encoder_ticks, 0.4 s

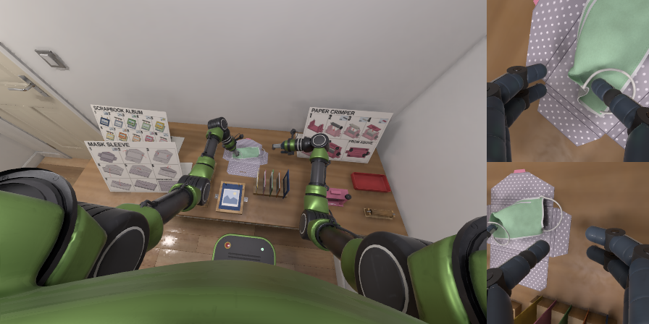R joints 7 14 87 64 -90 75, 625 -135 119, 38 37 -85, 14 -93 -34, 38, tips 0 -28 145, 12 26 146, -12 27 147. L joints -4 27 65 28 -102 26, 662 113 46, 41 -18 -89, -83 -48 -29, 46, tips 0 34 146, 12 -30 147, -12 -30 147. Torso joints 672. Base. Head 6 60. Camera 101 7 861, 49 5 -87, 10 -99 0
2133,2210,3033,2773,1022,2904,38,0,-28,145,12,26,146,-12,27,147,2006,2354,2782,2362,886,2349,46,0,34,146,12,-30,147,-12,-30,147,672,0,0,2048,2115,2731

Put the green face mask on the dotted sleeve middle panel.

2133,2210,3032,2773,1022,2904,38,0,-29,145,12,27,146,-12,27,147,2040,2337,2817,2494,915,2524,44,0,31,145,12,-30,146,-12,-30,147,672,0,0,2048,2114,2731
